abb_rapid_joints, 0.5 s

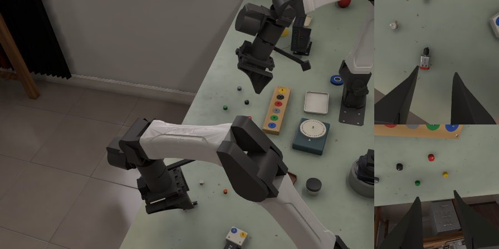R joints 23 -9 112 50 86 6, 330 -166 129, 38 24 -89, -33 94 11, 48. L joints 7 35 72 79 84 38, 414 213 71, -12 -8 -99, -53 85 -1, 50. Camera 138 715 900, 31 -63 -71, -93 -34 -11
T_ROB_R: MoveAbsJ [23.1,-8.9,112.5,50.0,85.9,6.4], vmax, fine, tool0;
T_ROB_R: g_MoveTo 48.0;
T_ROB_L: MoveAbsJ [6.9,35.0,72.0,79.4,84.4,38.4], vmax, fine, tool0;
T_ROB_L: g_MoveTo 50.1;

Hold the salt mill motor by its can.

T_ROB_R: MoveAbsJ [44.7,-21.3,127.3,30.3,96.8,14.1], vmax, fine, tool0;
T_ROB_R: g_MoveTo 36.8;
T_ROB_L: MoveAbsJ [7.2,42.8,63.9,80.5,83.2,44.5], vmax, fine, tool0;
T_ROB_L: g_MoveTo 47.1;
